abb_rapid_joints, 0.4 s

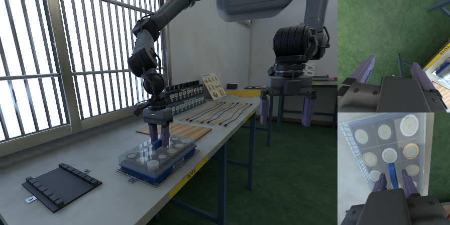R joints 35 43 -62 69 -61 -28 -62, 438 -347 76, 0 0 -100, 34 94 0, 40. L joints 12 -6 -25 81 -5 -95 30, 463 34 170, 0 0 -100, 0 -100 0, 94. Torso joints 677. Base. Camera 1025 -135 332, -93 -27 -24, -27 96 -6
T_ROB_R: MoveAbsJ [35.0,43.0,-62.2,68.5,-60.9,-28.1,-62.0], vmax, fine, tool0;
T_ROB_R: g_MoveTo 40.5;
T_ROB_L: MoveAbsJ [12.3,-6.3,-24.9,81.3,-4.8,-95.1,30.4], vmax, fine, tool0;
T_ROB_L: g_MoveTo 94.0;
Set_torso [677.2];
Set_base [0.0,0.0,0.0];

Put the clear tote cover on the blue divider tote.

T_ROB_R: MoveAbsJ [36.8,47.7,-59.3,78.9,-69.7,-29.1,-53.9], vmax, fine, tool0;
T_ROB_R: g_MoveTo 60.5;
Set_base [0.0,-0.1,0.0];
